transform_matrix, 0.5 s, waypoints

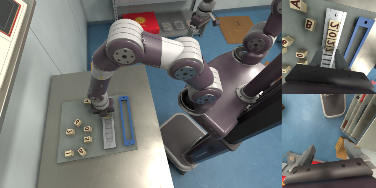R 322 -136 229, 0 0 -100, 0 100 0, 94. L 319 473 66, 0 0 -100, -51 -86 0, 40. Base. Camera -24 551 806, 38 -34 -86, -64 -76 1
right matrix: -1.000 0.000 -0.002 0.322 0.000 1.000 -0.002 -0.136 0.002 -0.002 -1.000 0.229; gripper: 0.094
left matrix: 0.861 -0.509 0.003 0.319 -0.509 -0.861 0.002 0.473 0.001 -0.003 -1.000 0.066; gripper: 0.040
base: 0.000 0.000 0.000

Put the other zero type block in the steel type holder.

right matrix: -1.000 0.000 -0.001 0.322 0.000 1.000 0.000 -0.136 0.001 0.000 -1.000 0.229
left matrix: 0.855 -0.518 0.001 0.321 -0.518 -0.855 0.002 0.537 0.000 -0.002 -1.000 0.076
base: 0.000 0.000 -0.001
